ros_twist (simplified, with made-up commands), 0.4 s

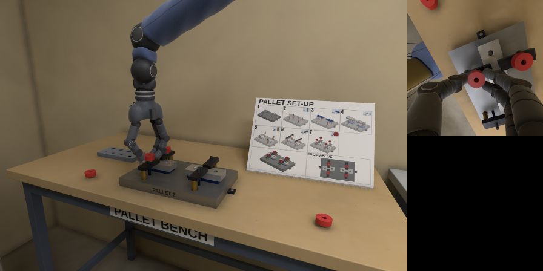R 559 -286 966, 0 0 -100, 75 -67 0, 28, tips 0 -25 176, 15 25 178, -15 26 178. Base. Camera -187 -543 1239, 96 10 -26, 10 -99 1

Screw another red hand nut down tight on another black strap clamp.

twist: {linear: {x: 0.003, y: 0.000, z: -0.001}, angular: {x: 0.00, y: 0.00, z: -1.77}}
gripper: {position: 0.013}
thumb: {thumb_x: 0.000, thumb_y: 0.017, thumb_z: -0.006}
index: {index_x: 0.000, index_y: -0.014, index_z: -0.006}
middle: {middle_x: 0.000, middle_y: -0.013, middle_z: -0.005}
cmd_vel: {linear: {x: 0.000, y: 0.000}, angular: {z: 0.000}}
